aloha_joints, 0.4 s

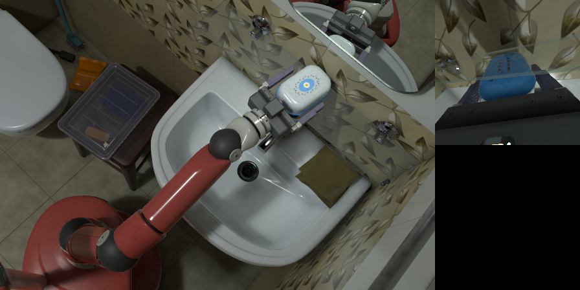R joints -51 -27 -88 69 121 -16 29, 311 -580 1117, 57 -82 10, 82 57 1, 98. Torso joints 175. Camera -131 -268 2046, 32 -11 -94, -4 -99 10
[-0.884, -0.465, -1.534, 1.210, 2.114, -0.277, 0.514, 0.89, 0.175]

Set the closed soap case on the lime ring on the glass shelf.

[-0.585, -0.440, -1.284, 1.341, 2.153, -0.268, 0.525, 0.89, 0.175]
